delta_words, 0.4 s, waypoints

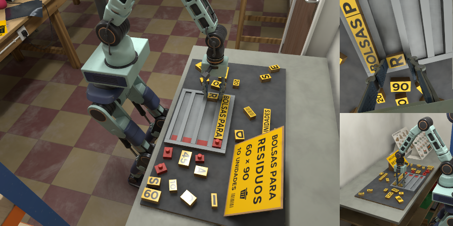R 120 812 810, 0 100 0, -96 0 28, 49. Base. Camera 869, -6 75 66, 100 8 0

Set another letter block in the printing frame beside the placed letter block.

R right 1 up 6 tipaway 0 open 9 B500500500
